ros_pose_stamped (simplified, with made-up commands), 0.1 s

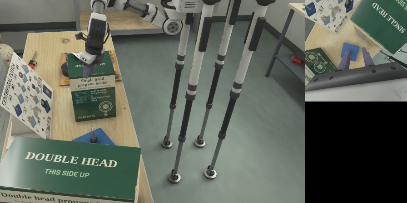R 654 357 345, 22 -13 -97, -52 -85 0, 35. Base. Camera 556 1378 1035, -14 -76 -64, -99 13 6
pose: {position: {x: 0.6545, y: 0.3566, z: 0.3447}, orientation: {x: 0.954, y: -0.270, z: 0.127, w: 0.034}}
gripper: {position: 0.0353}
base: {forward: 0.0000, left: 0.0000, turn_left: 0.000}

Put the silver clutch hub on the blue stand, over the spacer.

pose: {position: {x: 0.6567, y: 0.3027, z: 0.3478}, orientation: {x: 0.969, y: -0.215, z: 0.116, w: 0.029}}
base: {forward: 0.0001, left: -0.0001, turn_left: 0.000}
